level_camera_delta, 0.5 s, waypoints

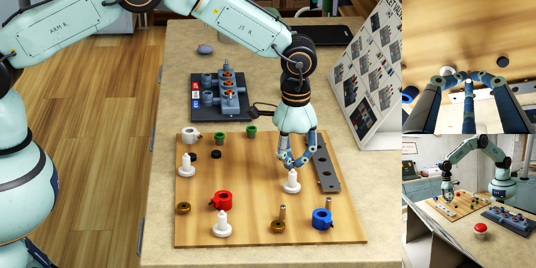R 190 784 1234, 0 100 0, 65 0 76, 8, tips 0 -13 147, 10 6 147, -10 6 147. Base. Camera 1697, -1 50 87, 100 2 0

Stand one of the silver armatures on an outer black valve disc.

R478450582500497500492t500510494i487493492m513493492 B500500500
